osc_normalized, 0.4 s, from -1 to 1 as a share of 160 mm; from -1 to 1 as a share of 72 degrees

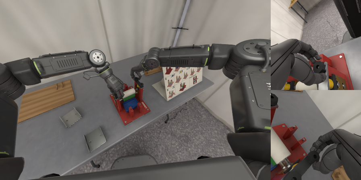R 559 -52 925, -1 -2 -100, 74 67 -2, 14, tips 1 27 102, 21 52 104, 6 56 105, -9 34 52, -17 33 46. L 439 67 928, 0 0 -100, 66 75 0, 31, tips 12 -17 104, 20 -61 105, 5 -61 105, -8 -34 55, -17 -33 50. Base. Camera 131 -6 1330, 64 -6 -77, -9 -100 0

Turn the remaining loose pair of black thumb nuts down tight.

[0.003, -0.004, 0.003, 0.002, -0.004, -0.224, 0.59, -0.085, -0.119, 0.033, 0.015, 0.063, 0.018, 0.005, 0.065, 0.023, 0.001, 0.000, 0.006, -0.005, 0.001, 0.007, 0.000, -0.004, 0.000, 0.000, 0.000, 0.000, 0.24, 0.000, 0.000, 0.000, 0.000, 0.000, 0.000, 0.000, 0.000, 0.000, 0.000, 0.000, 0.000, 0.000, 0.000, 0.000, 0.002, 0.000, -0.001]
